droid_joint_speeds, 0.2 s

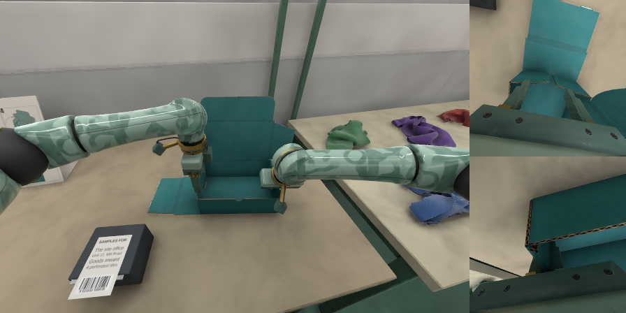R joints 98 34 -103 108 80 -85 106, 557 -127 834, 43 1 -90, -1 100 0, 9. L joints 101 26 -92 89 122 -106 7, 545 108 888, 1 0 -100, 100 1 1, 69. Torso joints 240. Base. Head 0 41. Camera 190 0 1282, 76 0 -65, 0 -100 0

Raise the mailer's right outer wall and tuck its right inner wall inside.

[-0.01, -0.02, 0.00, -0.04, 0.04, 0.01, -0.03, 0.92, 0.00, 0.00, 0.00, 0.00, 0.00, 0.00, 0.00, 0.37, 0.000, 0.000, 0.000, 0.00, 0.00, 0.00]
